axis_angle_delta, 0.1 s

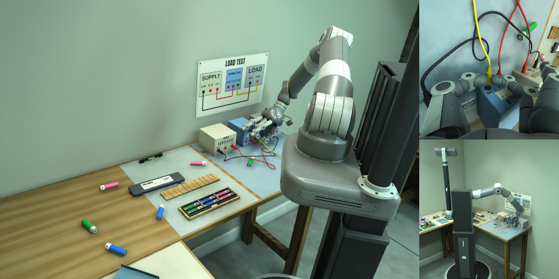R 255 -508 32, 37 44 -82, 53 62 57, 4, tips 0 -15 158, 30 109 168, 0 12 161, -30 112 167. Base. Camera 217 894 753, 17 -87 -47, -97 -23 6

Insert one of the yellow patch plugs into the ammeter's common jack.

position: -0.1 -0.2 0.0; rotation: -0.08 0.24 0.97 0.3; gripper: 0.0; thumb: 0.0 0.2 -0.1; index: 0.0 0.0 0.0; middle: 0.0 -0.3 -0.2; ring: 0.0 -0.2 0.1
base: 0.0 0.0 0.0
